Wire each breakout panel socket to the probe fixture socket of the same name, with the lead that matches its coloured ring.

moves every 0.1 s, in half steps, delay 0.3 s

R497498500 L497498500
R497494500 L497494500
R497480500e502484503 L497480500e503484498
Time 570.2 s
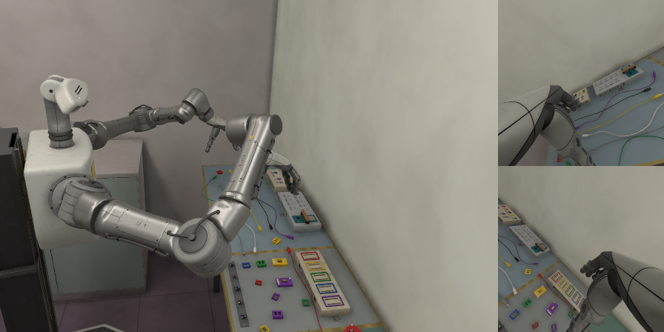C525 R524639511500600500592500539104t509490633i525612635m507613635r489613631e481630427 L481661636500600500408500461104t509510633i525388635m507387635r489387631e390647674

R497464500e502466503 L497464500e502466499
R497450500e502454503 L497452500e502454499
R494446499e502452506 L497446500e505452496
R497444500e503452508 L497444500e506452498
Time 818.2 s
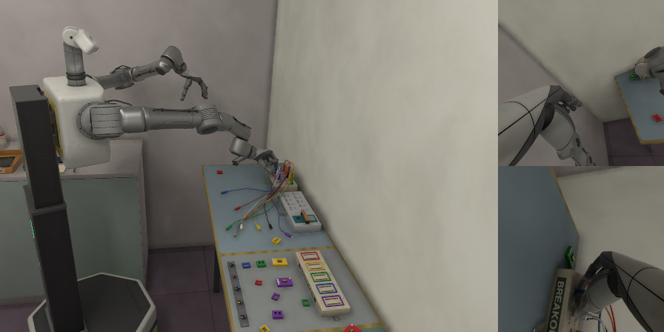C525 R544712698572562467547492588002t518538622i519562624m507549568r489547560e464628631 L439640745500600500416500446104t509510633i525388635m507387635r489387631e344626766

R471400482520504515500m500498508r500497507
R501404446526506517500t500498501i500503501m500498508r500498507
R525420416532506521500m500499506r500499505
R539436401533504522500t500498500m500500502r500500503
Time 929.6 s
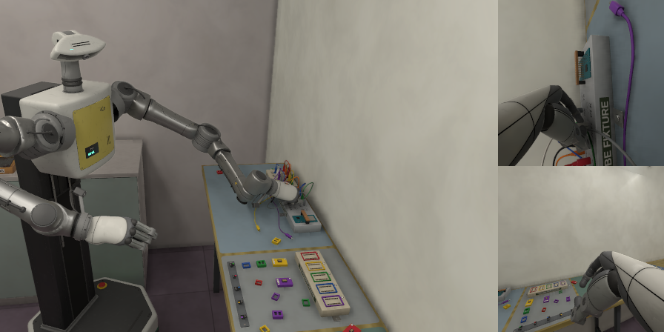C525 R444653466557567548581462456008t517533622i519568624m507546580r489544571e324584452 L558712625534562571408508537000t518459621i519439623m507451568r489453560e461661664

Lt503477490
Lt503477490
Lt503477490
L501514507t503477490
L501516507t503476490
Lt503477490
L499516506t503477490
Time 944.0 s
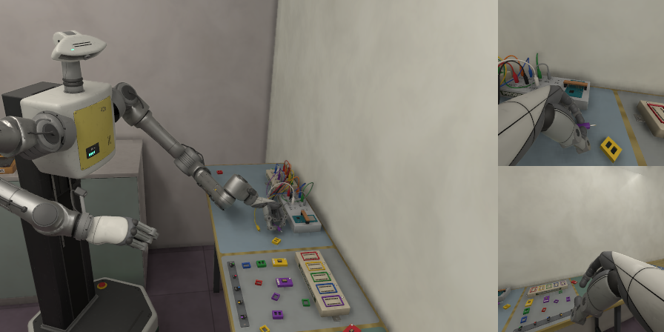C525 R444653466557567547581462456008t517533622i519568624m507546580r489544571e324583452 L540718581536579450418500442000t518461621i519440623m507453572r489456564e443687658

Lt501491497m500499498r500498499
hold
L500494503
L502470506510506500500e521478504
L507444509523512500500e538458506
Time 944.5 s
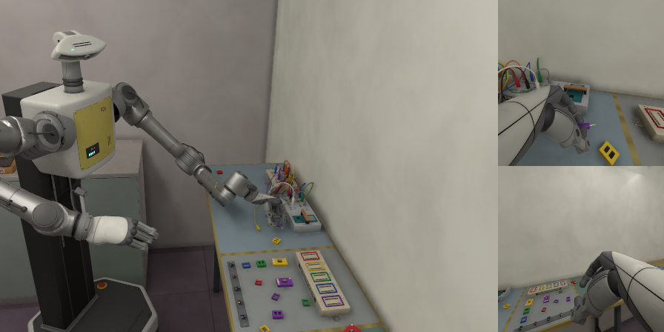C525 R444653466557567547581462456008t517533622i519568624m507546580r489544571e324583452 L540714581536579450418500442000t518461622i519440623m507452568r489454561e444687659

L513428513536516500500t501490496i502510494m500499500e548444503
L517428515542520502500t501491497i502509495e553436499
L518432514547524501500t501491497
L522438518550524501500t501490496i502510495
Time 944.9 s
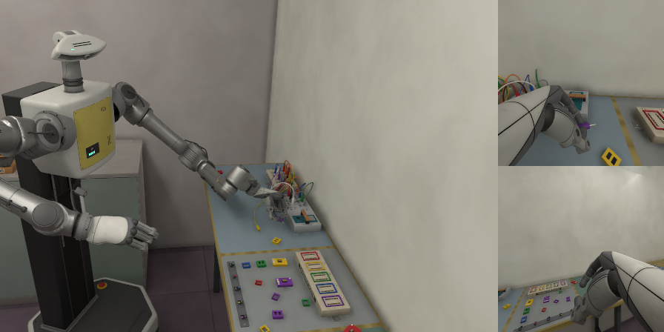C525 R444653466557567547581462456008t517533622i519568624m507546580r489544571e324583452 L542705583533586460414509449000t518461622i519440623m507452567r489453560e450679660

L524448524550524501500t500491497i501509496
L524456524547524501500t500491497
L527464527547524501500t501491497
L531470529550524501500t501491497i502509495e526442494
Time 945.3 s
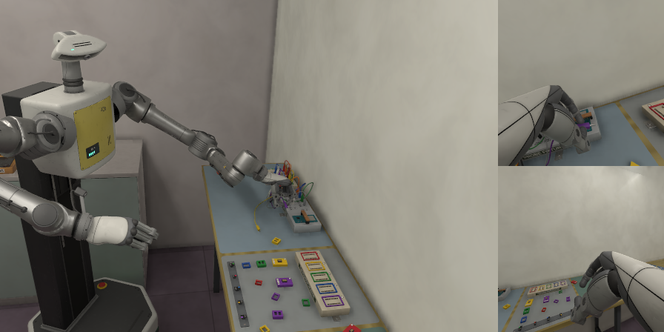C525 R444653466557567547581462456008t517533622i519568624m507546580r489544571e324583452 L546692588527596489407523471000t518461621i519440623m507451567r489453560e460665660

L533478532550524501500e525442496
L533484535548524500500t501490496i502510494
L534492537547524501500t501487495i502512493
L535498538547524501500t501485494i502514492
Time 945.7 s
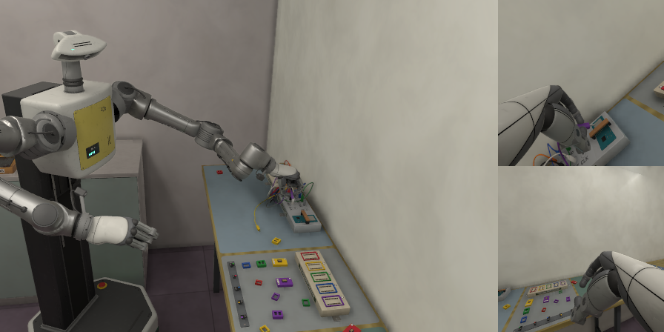C525 R444653466557567547581462456008t517533622i519568624m507546580r489544571e324583452 L553686595527594520404528499000t518461622i519440623m507451567r489453560e466653659

L537506540548526500500t501483493i503516491
L538512541548524500500t502480492i504518489
L538528544546524500500t502478490i504520487
L536544543543524499500t502479490
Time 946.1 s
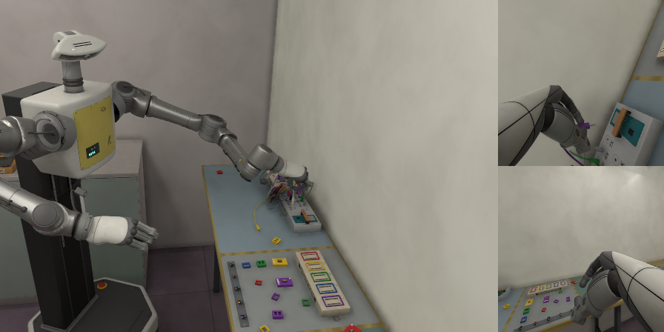C525 R444653466557567547581462456008t517533622i519568624m507546580r489544571e324583452 L562686604533581548406522526000t518461621i520441623m507451567r489453560e468646658

L526564533533518500500t502479490
L515574519520510499500t502479490e491528469
L505562509508506501500t502479490
L500542503t502479490
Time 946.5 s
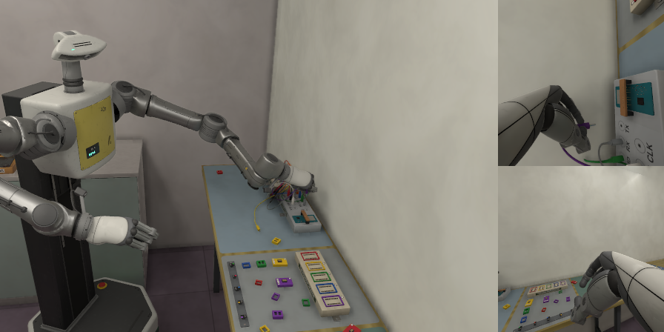C525 R444653466557567547581462456008t517533622i519568624m507546580r489544571e324583452 L570692612541565564411512545000t518461621i520440623m507451567r489453560e468646657

L497526502t502481492i504518489
L497518502499500498500t501486495i502513493m500500499r500500499
Lt501491497i502508496
L497502502t501491497
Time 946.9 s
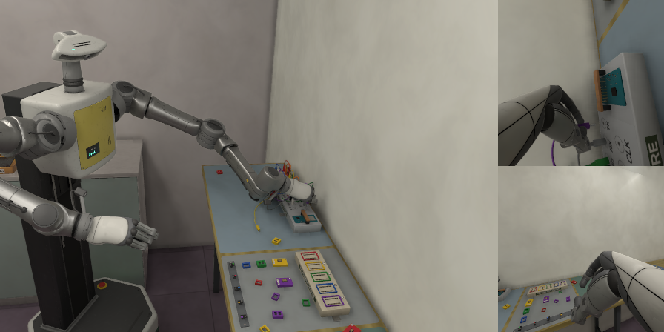C525 R444654466557567547581462456008t517533622i519568624m507546580r489544571e324583452 L571704614543561567413508549000t518461621i519440623m507451567r489453560e467651653

Lt501491497m500500501
Lt500491497
hold
L498498504500506500500
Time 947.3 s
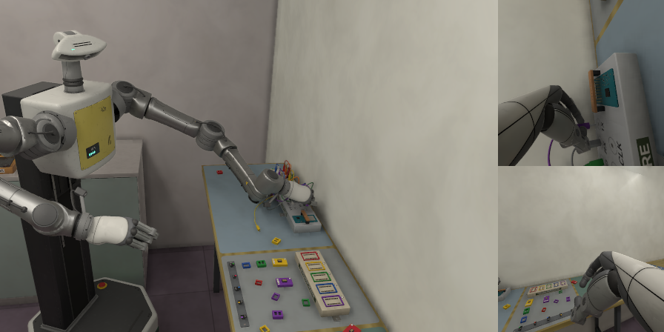C525 R444653466557567547581462456008t517533622i519568624m507546580r489544571e324583452 L571706614543561567413508549000t518461622i520440623m507451567r489453560e466653652

L497500502500512500500
L497504502500510500500
L497506502
L498506501
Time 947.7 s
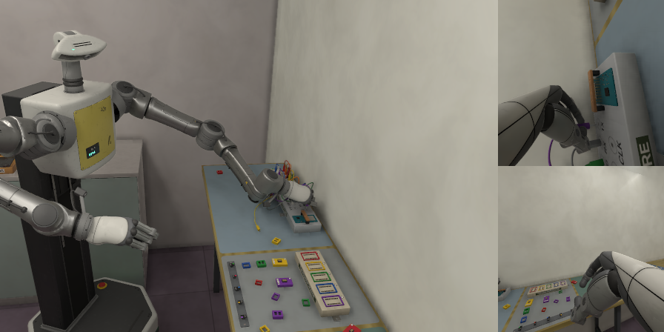C525 R444654466557567548581462456008t517533622i519568624m507546580r489544571e324583452 L571706614545560566415508551000t518461622i520440623m507451568r489453560e466653653

L498508501
L498508504
L498506504
hold
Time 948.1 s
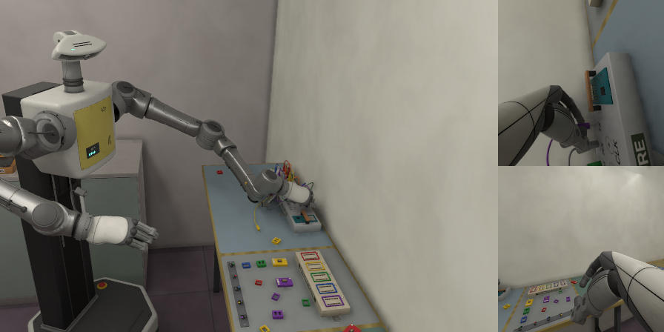C525 R444654466557567547581462456008t517533622i519568624m507546580r489544571e324583452 L571708614547560564416508554000t518461622i520440623m507451568r489453560e466654654

Lt501490496i501510495r500500501
Lt501487495i501512494
Lt502485494i502514492
L497500502t502482492i504517490
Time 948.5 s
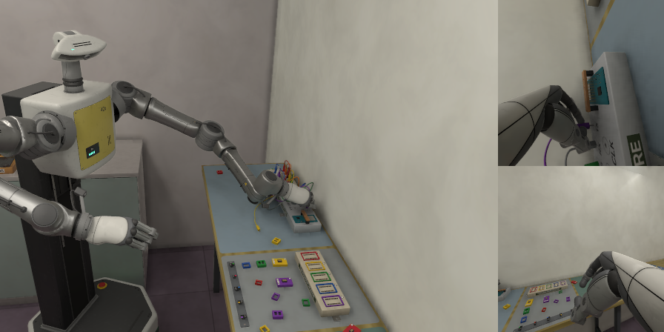C525 R444653466557567547581462456008t517533622i519568624m507546580r489544571e324583452 L571709614547560564416508554000t518461622i520440623m507451568r489453560e465654654

L498506504t502480491i504519488
L499512506498500497500t502479490i504520487
L501514507496500495500t502479490
L501516507496500495500t502479491
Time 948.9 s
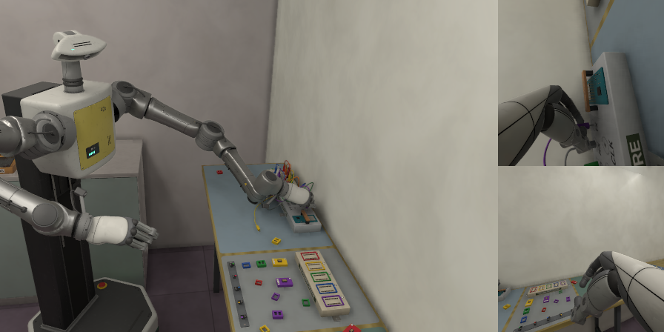C525 R444653466557567547581462456008t517533622i519568624m507546580r489544571e324583452 L571709614547560564416508554000t518461621i519440623m507451568r489453560e465654654

L499520506t502479491
L499522506t502479491
Lt502479491
L501518507t502479491
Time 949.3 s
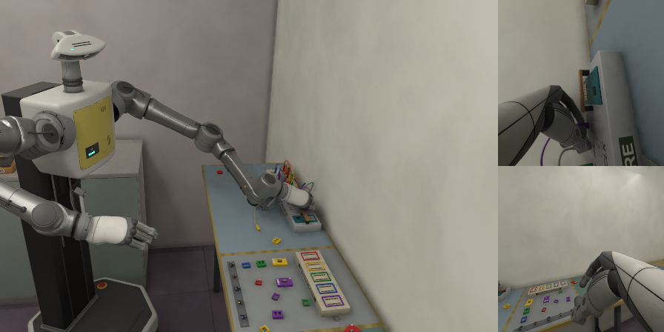C525 R444653466557567547581462456008t517533622i519568624m507546580r489544571e324583452 L572712614549560563417512554000t518461621i520440623m507451568r489453560e464656653

Lt502479491i503520488
Lt502479491
Lt502479491
Lt502479491
Lt502479491
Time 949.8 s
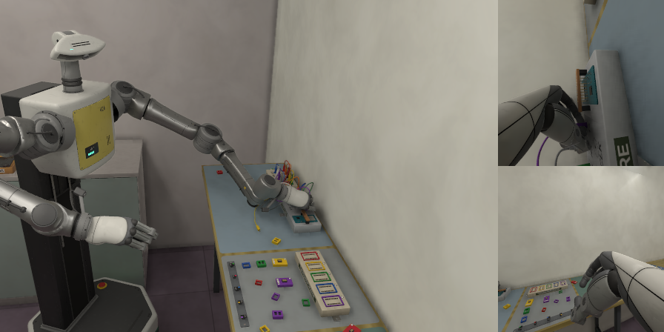C525 R444653466557567548581462456008t517533622i519568624m507546580r489544571e324584452 L572713614549560563417512554000t518461621i520440623m507451568r489453560e464657653

L499514506t502479491
Lt502479491
Lt503479491
L500514503t503479491
L498506501501500504500t503479491
L496498498503502508500t503479491
L496494498t503479491
L494492499501500502500t503479491
L494492499t503479491
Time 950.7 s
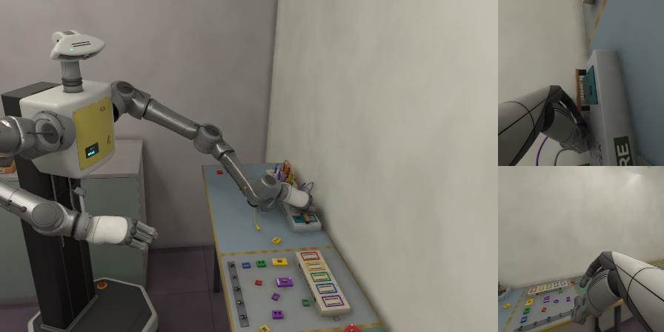C525 R444653466557567547581462456008t517533622i519568624m507546580r489544571e324584452 L572713614548561563416510554000t518461621i520440623m507451568r489453560e464657652

Lt503479490
Lt503479490
Lt503479490
Lt502484493i502516491
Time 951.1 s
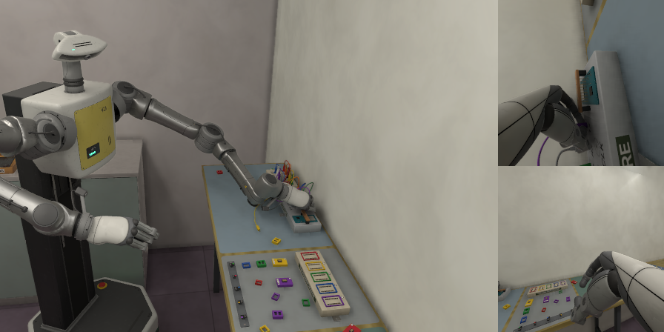C525 R445653466557567547581462456008t517533622i519568624m507546580r489544571e324583452 L572713614547561564416508554000t518460621i520440623m507451568r489453560e465656653

L497496500t501495498i501506497
L497500500t500501500i499500500
Li499499500
L494494499t500501500
L486470488i500499500
L477442475498498501500t500502499i500498499e512470508
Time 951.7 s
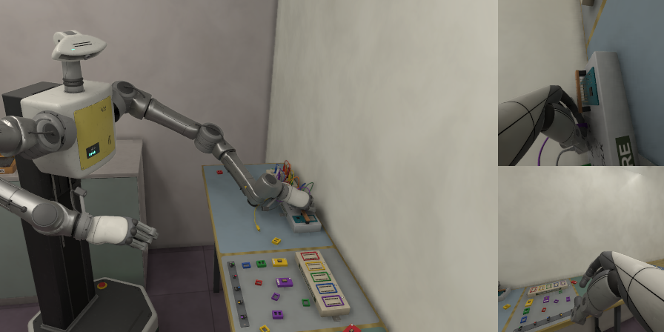C525 R444653466557567547581462456008t517533622i519568624m507546580r489544571e324583452 L572713614547561564416508554001t518462622i520439624m507451568r489453560e465656653

L470424462487494503500t500502500i500496500m500501502r500501502e515462509
L465418459471490505500i499496500m500502507r500502505e514462514
L464422470461484508500t500501501m500502508r500501506e507472522
L461432483455482510500t500502501i499497500m500501508r500501506
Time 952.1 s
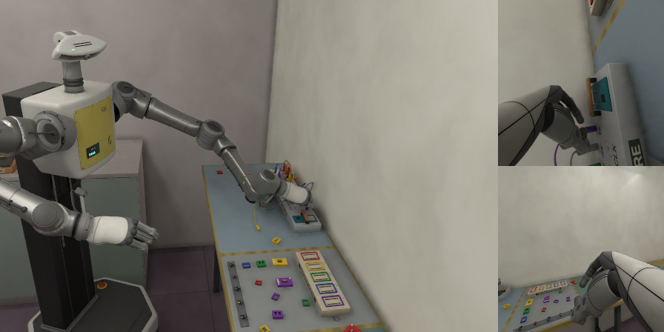C525 R444653466557567548581462456008t517533622i519568624m507546580r489544571e324583452 L567703608546564562416510553004t517464621i520436623m507451568r489454561e467651656

L448456493452482510500t500503500i499497500m499500505r500501505
L439476500450482511500i499498500m499499503r500501504
L436492503450480511500t500502500m500499502
L438498503449480510500e478532546
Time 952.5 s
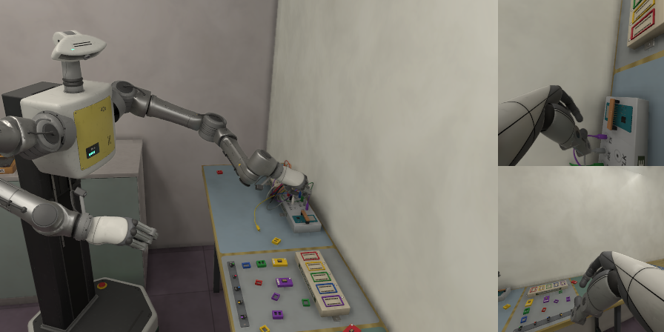C525 R444653466557567548581462456008t517533622i519568624m507546580r489544571e324583452 L558690602535584542409519538007t517466622i519432624m507453578r489456569e467648664

L438504503449480510500m500500501e473536547
L438508506450480511500
L438512506449482513500
L440514504449482513500
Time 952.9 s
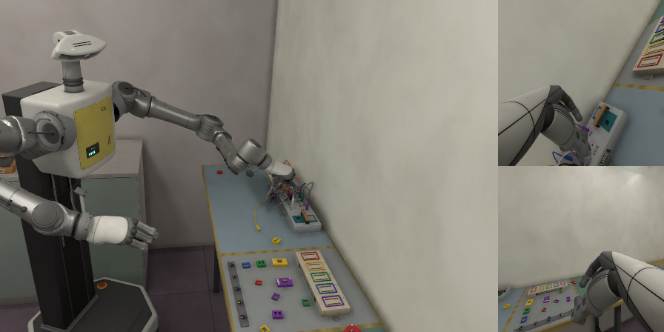C525 R444653466557567548581462456008t517533622i519568624m507546580r489544571e324583452 L545689601526595516404522519009t517467622i518431624m507453580r489456571e464653673

L440522504450480511500
L438530503452480510500e445564534
L442540500452482510500e437568530
L449552497453484509500e430574518
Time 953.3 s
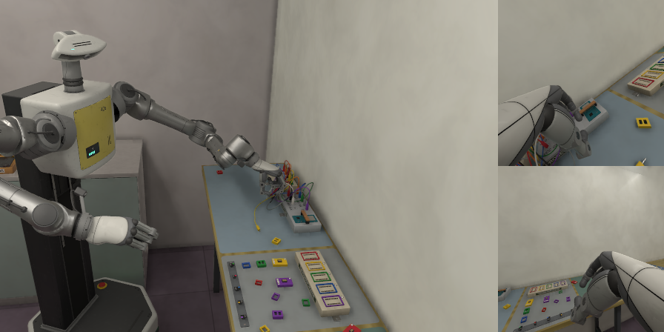C525 R444653466557567548581462456008t517533622i519568624m507546580r489544571e324583452 L530693600517596478401516495009t517467622i518431624m507453580r489456571e452667686

L462564494459486507500e433570505
L477570493467488506500
L489566493478492505500
L498556494490496503500
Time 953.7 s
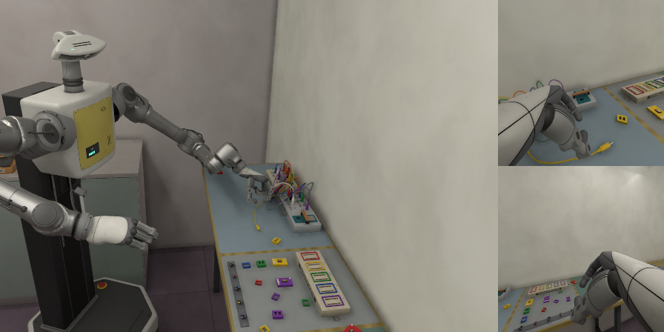C525 R444653466557567548581462456008t517533622i519568624m507546580r489544571e324584452 L519704598515584449402505479009t517467622i518431624m507453580r489456571e437682690

L500532497496498501500
L498510501
hold
hold
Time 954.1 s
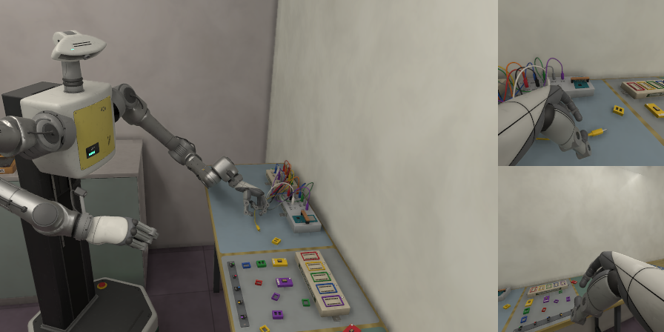C525 R444654466557567547581462456008t517533622i519568624m507546580r489544571e324584452 L518715596515579440403500475009t517467622i518431624m507453580r489456571e431689688

L502506486
L506514469500498500500
L510520464
L508522468502498499500
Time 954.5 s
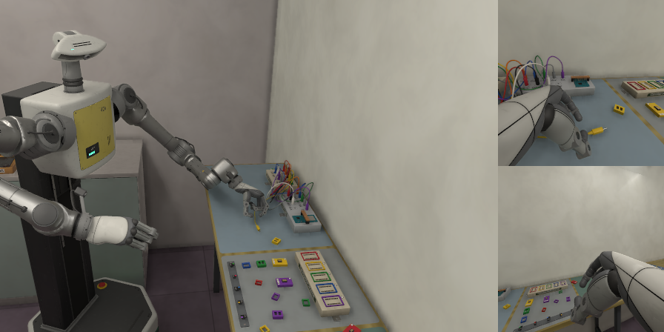C525 R444653466557567547581462456008t517533622i519568624m507546580r489544571e324584452 L518715596515579440403500475009t517467622i518431624m507453580r489456571e430690688

L504520479
L501516489499498498500e502504483
L500512497
L499508498
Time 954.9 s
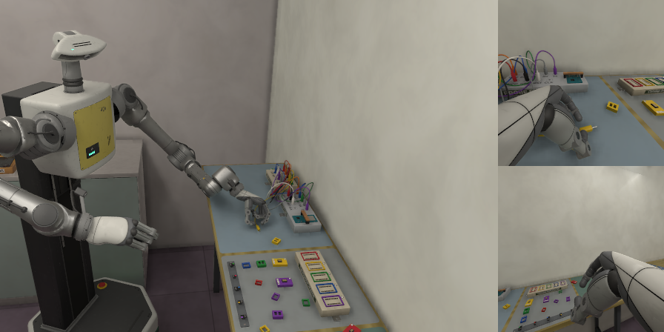C525 R444654466557567547581462456008t517533622i519568624m507546580r489544571e324584452 L520720588516579441404500474009t517467622i518431624m507453580r489456571e431692680

L498504501
hold
hold
Lt500497500i500503500
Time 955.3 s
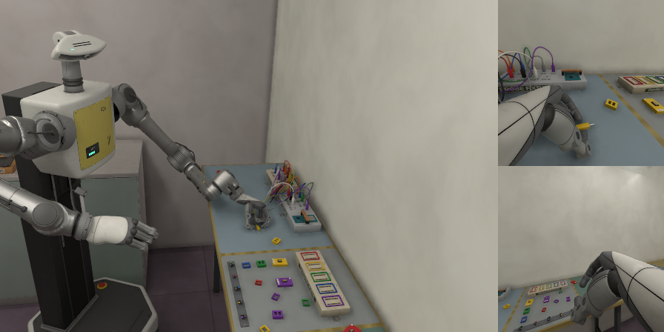C525 R444653466557567547581462456008t517533622i519568624m507546580r489544571e324584452 L521723587517579441404500473009t517467622i518431624m507453580r489456571e431693678

Lt501496500i501505500
hold
Lt500496500i500505500
Li500505500
Lt500496500i500505500
Lt501496500i501505500
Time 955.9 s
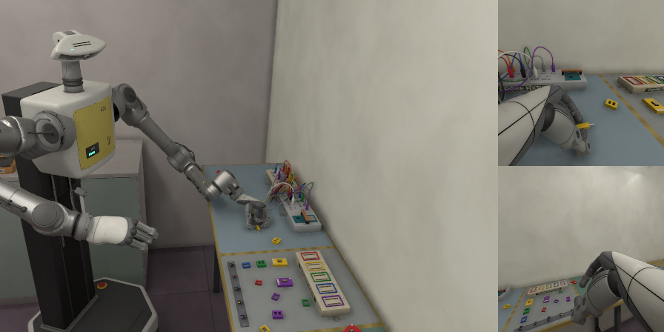C525 R444653466557567547581462456008t517533622i519568624m507546580r489544571e324584452 L521723587517579441404500473004t517464622i519435624m507453580r489456571e431693678

Lt500496499i501504498
Lt501488495i502512493m500500497r500500498
Lt502480491i504520487r500500497
L498496501t501483493i503516491m500500496r500500497
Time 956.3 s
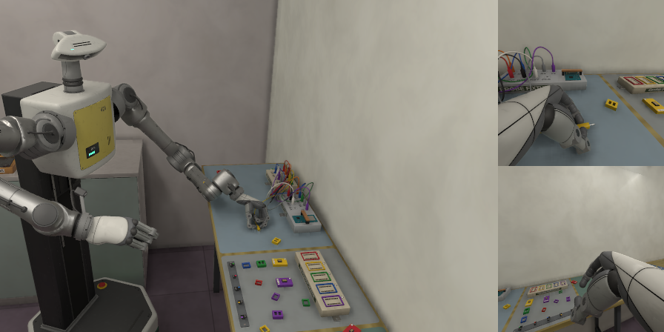C525 R444653466557567547581462456008t517533622i519568624m507546580r489544571e324584452 L521723587517579441404500473000t518461622i519439624m507453580r489456571e431693678

L498488501t501489496i502510495m500500497r500500497
L500478503t500491497i501508496m500500497r500500497
L500470503t501491497m500500497r500500497
L498468501t500491497m500500497r500499497
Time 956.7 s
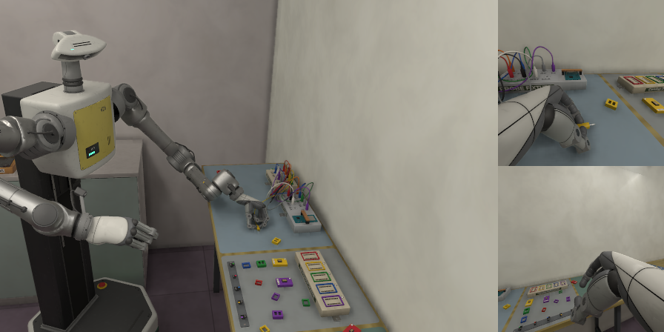C525 R444654466557567547581462456008t517533622i519568624m507546580r489544571e324584452 L520723587517579441404500473000t518460621i520440623m507453577r489456568e431693678

L498468501
L498474501t501491497m500500497r500499497
hold
Lt501491497m500499497r500499498
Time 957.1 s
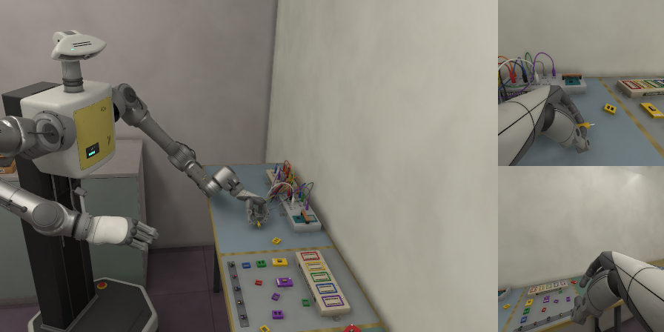C525 R444653466557567547581462456008t517533622i519568624m507546580r489544571e324584452 L521717587517579441404500473000t518460622i519440623m507453572r489455564e433692679

L500498503
hold
L501482504507502499500
L508454507516506498500e539464507
L512434508526512494500t501490496i502510495r500499499e557444508
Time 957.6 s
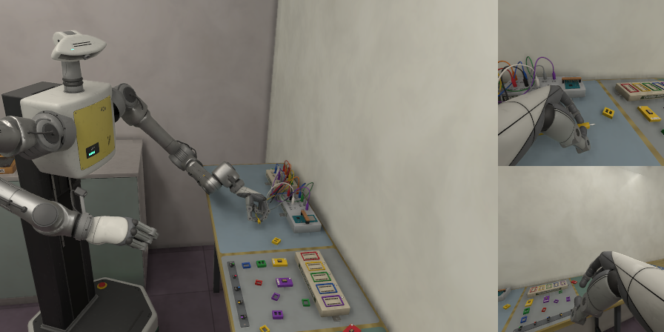C525 R444653466557567547581462456008t517533622i519568624m507546580r489544571e324584452 L521714586517579441404500473000t518460622i519440623m507452568r489454561e433691679

L516426510538516493500t501490496e565432502
L521428514543516494500t501487495i502512494e567426495
L525434516547518491500t501485494i502514492e565424492
L526442517548520490500t501483493i503516491e558426490
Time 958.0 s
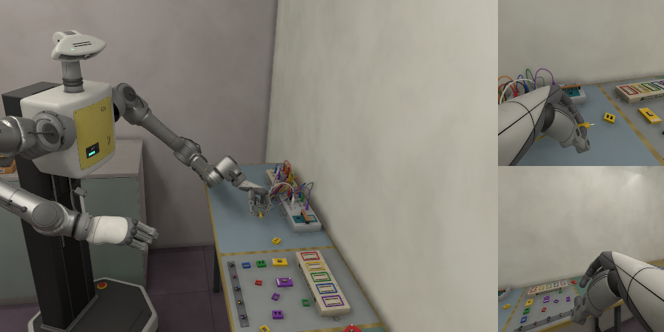C525 R444653466557567547581462456008t517533622i519568624m507546580r489544571e324584452 L522706588516585449403505478000t518460622i519440623m507452568r489454561e440685680

L532450521548518493500t501488495i502511494m500499499e551428487
L534460524548518493500t501491497i502508496e544432485
L537468524549520491500t501491497e538438483
L540476527548518490500t501491497e530446484
